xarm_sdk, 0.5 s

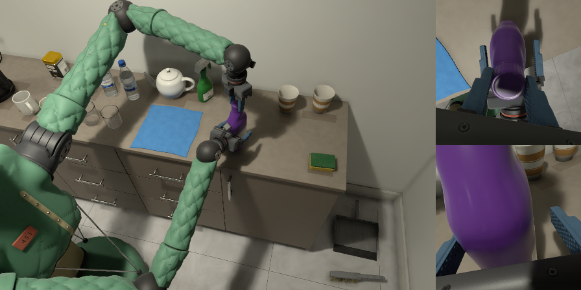R 647 585 120, 30 89 -35, 95 -32 1, 99. L 646 586 259, 0 -1 -100, 79 -62 0, 38. Camera 825 -212 1123, -19 56 -80, 97 25 -5
right.set_servo_cartesian([647.4, 584.8, 120.5, 178.6, -69.7, 72.6])
right.set_gripper_position(765)
left.set_servo_cartesian([645.5, 585.8, 258.7, -180.0, 0.4, 51.9])
left.set_gripper_position(294)

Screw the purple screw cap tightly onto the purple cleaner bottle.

right.set_servo_cartesian([630.5, 531.1, 142.9, 180.2, -69.7, 73.3])
left.set_servo_cartesian([655.1, 654.5, 261.9, -179.4, 0.1, 50.6])
left.set_gripper_position(220)
